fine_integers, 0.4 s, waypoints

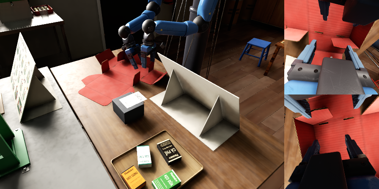R 440 14 44, -17 47 -86, 94 33 0, 74. L 428 90 88, -1 -1 -100, -94 -33 1, 83. Base. Camera 1074 909 676, -46 -63 -63, -81 59 0
43957,1362,4369,-15538,-21849,-4186,7384,42765,9006,8847,25534,-18090,-92,8297,0,0,0

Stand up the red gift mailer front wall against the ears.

40928,382,10855,-15525,-21886,-4199,7384,42564,8989,8515,25663,-18158,33,8293,-31,-18,-2
